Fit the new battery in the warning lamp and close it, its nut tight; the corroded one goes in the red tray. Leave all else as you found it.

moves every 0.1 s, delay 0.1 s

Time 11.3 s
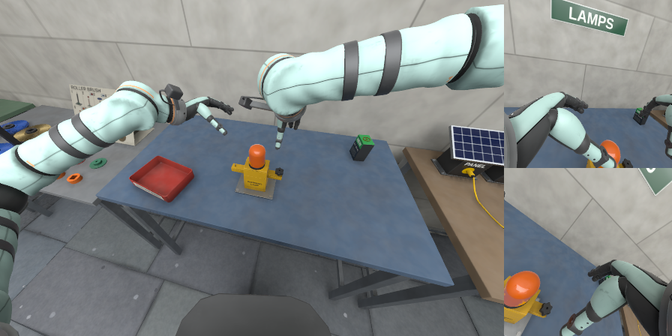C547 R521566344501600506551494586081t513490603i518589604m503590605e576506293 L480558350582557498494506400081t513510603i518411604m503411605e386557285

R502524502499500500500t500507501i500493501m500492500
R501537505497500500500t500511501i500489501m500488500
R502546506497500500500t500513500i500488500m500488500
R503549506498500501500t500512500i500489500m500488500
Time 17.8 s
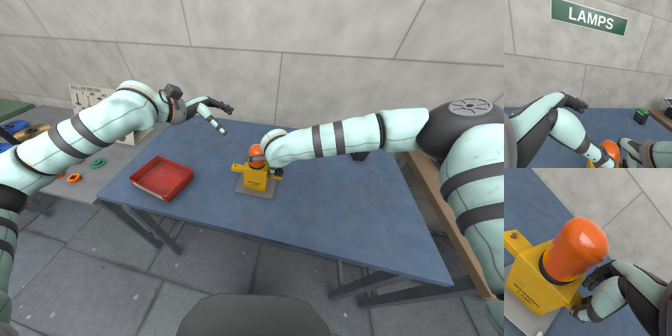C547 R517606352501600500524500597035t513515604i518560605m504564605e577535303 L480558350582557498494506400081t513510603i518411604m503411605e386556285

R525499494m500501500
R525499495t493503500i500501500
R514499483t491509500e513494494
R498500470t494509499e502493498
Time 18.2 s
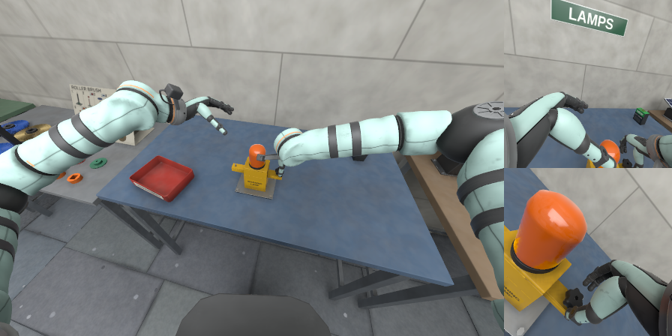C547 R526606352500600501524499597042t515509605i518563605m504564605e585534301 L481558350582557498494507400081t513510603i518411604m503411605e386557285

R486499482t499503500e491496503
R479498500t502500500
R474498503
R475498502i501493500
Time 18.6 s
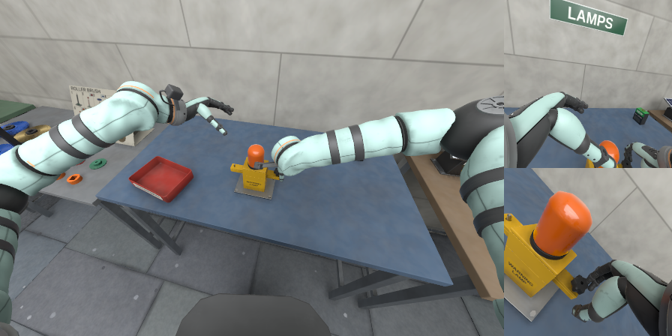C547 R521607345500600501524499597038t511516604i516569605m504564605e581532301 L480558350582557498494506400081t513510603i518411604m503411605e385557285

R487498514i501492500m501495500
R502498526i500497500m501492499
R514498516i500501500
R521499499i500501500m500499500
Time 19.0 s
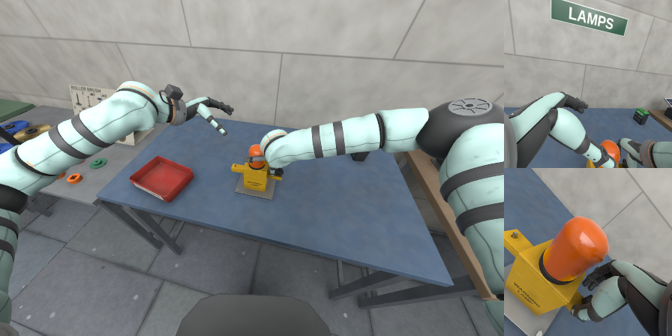C547 R517607352501600500524500597035t513516605i518562605m504564605e577535303 L480558350582557498494506400081t513510603i518411604m503411605e386557285

R525499494i500501500
R526499494t493502500m500501500
R515500482t490508499
R499500471t494509499
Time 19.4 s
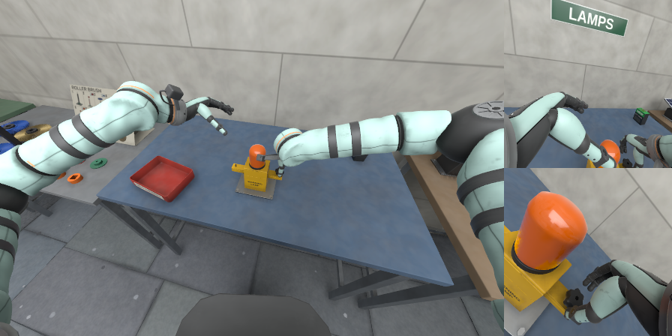C547 R526606352500600501524499597042t516509605i518563605m504563605e585534301 L481558350582557498494506400081t513510603i518411604m503411605e387557285

R486498483t499503500
R479498500t502500500
R474498503
R475498502i501493499
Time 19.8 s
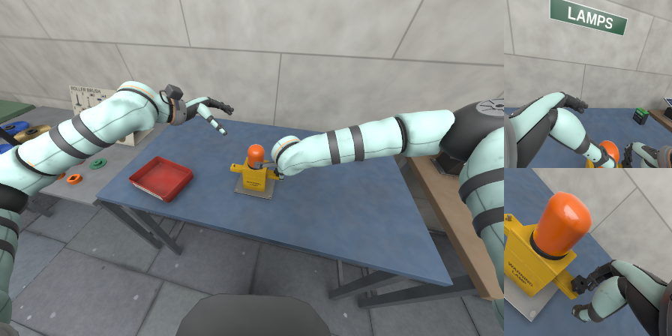C547 R521607345500600501524499597038t511516604i517569606m504564605e581533301 L480558350582557498494506400081t513510603i518411604m503411605e385557285

R487498514i501492499
R502498526i500497500m501492499e496506502
R514498516i500501500e508502498
R522499498m500499500e516498495
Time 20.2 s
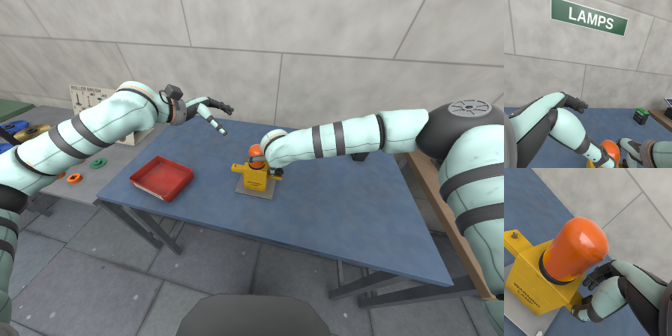C547 R517606352501600500524500597035t513515604i518562605m504564605e577535303 L480558350582557498494506400081t513510603i518411604m503411605e386557285

R526499494i500501500e520497493
R525499495t493502500m500501500e519499493
R514499483t491508499e515499494
R499499471t494509499e503496498
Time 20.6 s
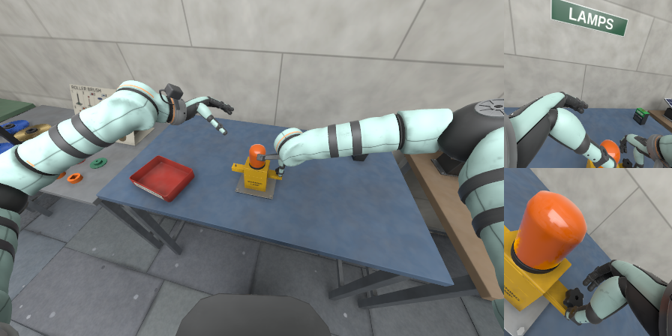C547 R526606352500600501524499597042t515509605i518564605m504563605e585533301 L481558350582557498494507400081t513510603i518411604m503411605e387557285

R486499482t499503500
R479499499t502500500
R475498503
R475498503t501499500i501493500
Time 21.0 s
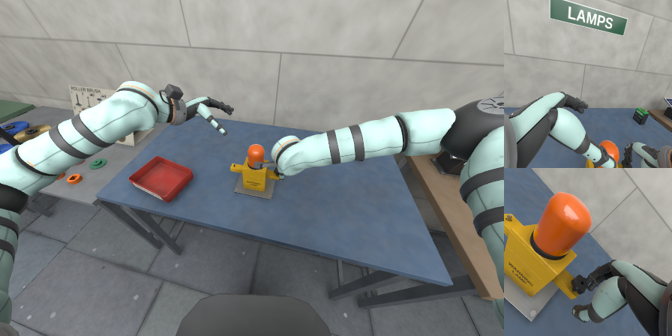C547 R522607345500600501524499597038t511516604i516570605m504564605e581533301 L480558350582557498494506400081t513510603i518411604m503411605e385557285

R486498514i501492500
R502498526i500497500m501492499
R515498516i500500499
R522499498i500501500m500499500
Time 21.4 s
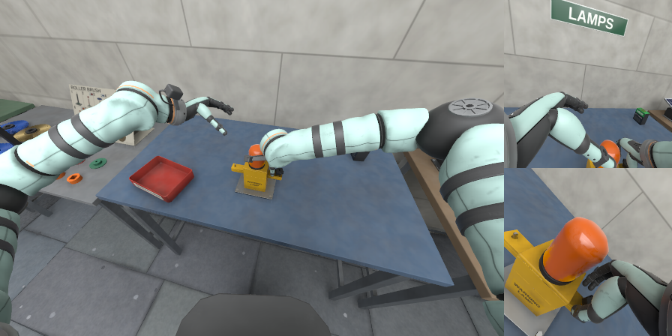C547 R517606352501600500524500597036t512515604i518562605m504564605e577535303 L480558350582557498494506400081t513510603i518411604m503411605e386557285

R525499494
R526499495t493503500m500501500
R514499483t492509500
R498500470t496508500
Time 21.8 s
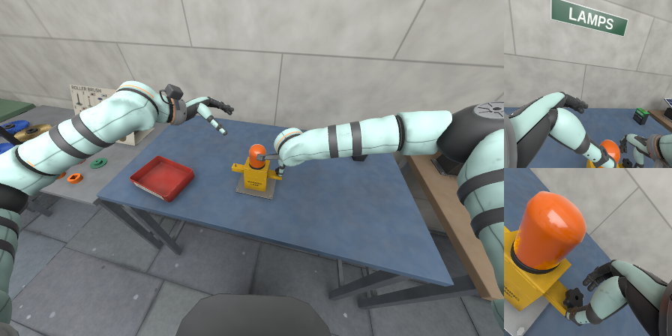C547 R526606352500600501524499597041t515509605i518563605m504563605e585534301 L481558350582557498494506400081t513510603i518411604m503411605e387557285

R486499482t500502500
R479498500
R474498503
R475498502t501499500i501493499
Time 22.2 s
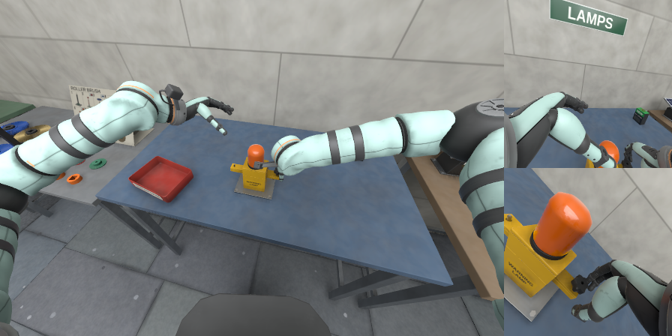C547 R521606345500600501524499597038t512516605i517570606m504564605e581533301 L480558350582557498494506400081t513510603i518411604m503411605e385557285

R487498514i501492500
R502498526i500497500m501492499
R514498516i500500501e508503498
R521499499i500501500m500499500e515497495
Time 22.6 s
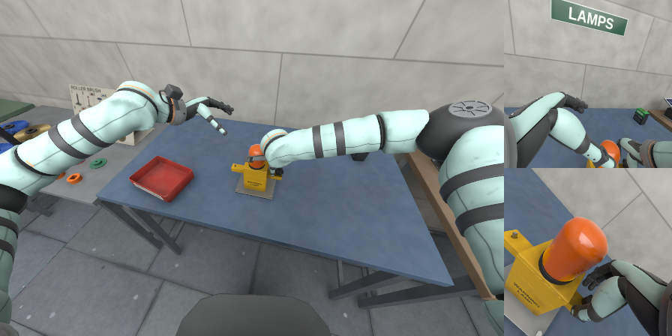C547 R517606352501600500524500597035t512515605i518562605m504564605e577535303 L480558350582557498494506400081t513510603i518411604m503411605e386557285

R525499494
R527499497500500500500t493503499
R519499500t491508499m500501500
R508499501t495510499
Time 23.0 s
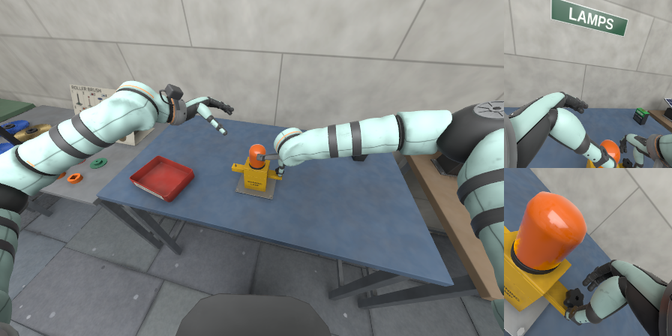C547 R526606352500600501524499597042t515508605i518563605m504563605e585534301 L481558350582557498494506400081t513510603i518411604m503411605e387557285

Rt499503500
Rt502500500
hold
hold
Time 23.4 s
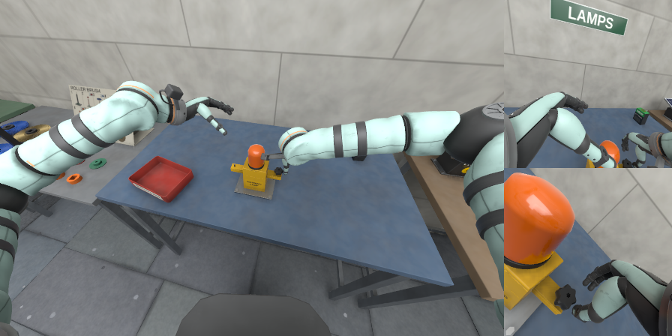C547 R527606352500600500524500597035t511516604i518563605m504564605e585534300 L480558350582557498494506400081t513510603i518411604m503411605e386557285

hold
R500499498
hold
R500498499
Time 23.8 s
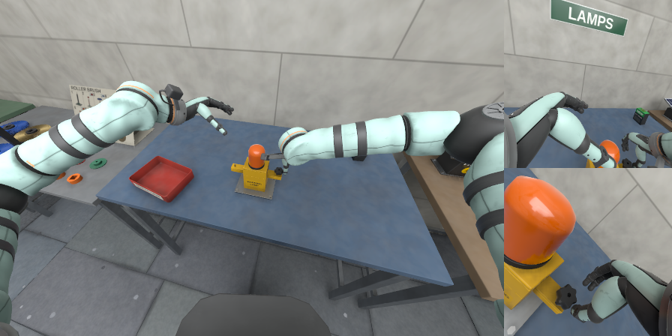C547 R527606352500600500524500597036t513515604i518563605m504564605e585534300 L480558350582557498494506400081t513510603i518411604m503411605e386557285

hold
hold
R496499481 Lt500495501i500505501m500505500
R491499467
R486498480 Li500506501m500505500
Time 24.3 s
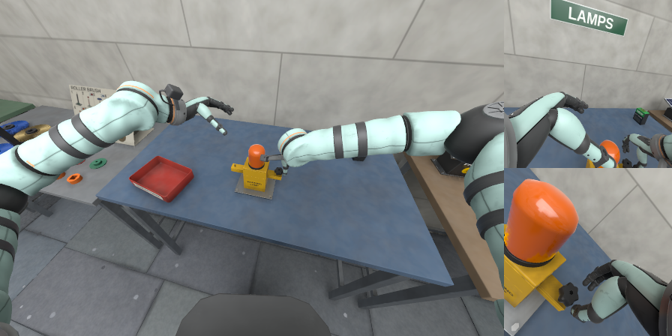C547 R526606349500600500524500597036t513515604i518563605m504564605e586534300 L480558350582557498494506400081t513509604i518413605m503412605e386557285

R481498499 Lt500495500i500505500m500505500
R475499504 Lt500497500i500502500m500501500
R474499503i501491499 Lt500486501i500507501m500504500
R485498514i500490499m501495499 Lt500498500i500501500m500502500
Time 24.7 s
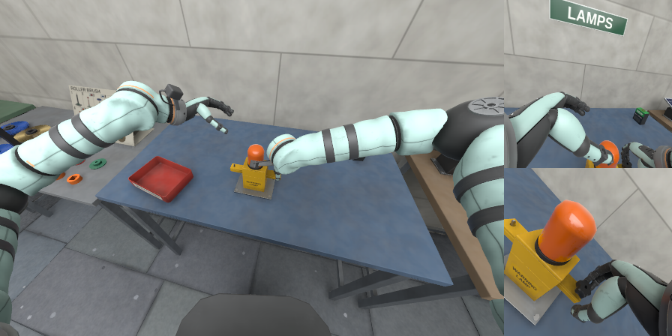C547 R519606346500600501524499597041t513515604i518570606m503568606e579533302 L480558350582557498494506400071t513503604i518420606m504418605e385557285

R501498526i500496499m501491499 Lt500490500i500506500m500504500
R515498515i500501500m500496500 Lt500504499i500498499m500501500
R522499498m500499500
R525499495 Lt500506500
